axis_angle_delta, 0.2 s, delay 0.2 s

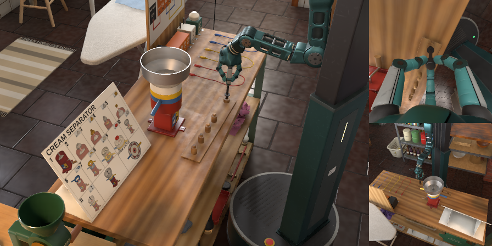R 329 126 125, 0 0 -100, -96 -29 0, 16, tips 0 -16 152, 14 8 151, -14 8 152. Base. Camera -805 1340 1290, 58 -49 -65, -64 -77 1

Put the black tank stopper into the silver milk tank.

position: 3.5 2.7 8.0; rotation: -0.27 -0.36 0.89 1.1; gripper: 0.1; thumb: 0.0 1.4 -0.7; index: -1.8 -1.0 -1.1; middle: 1.7 -1.0 -1.1
base: 0.0 0.0 0.0
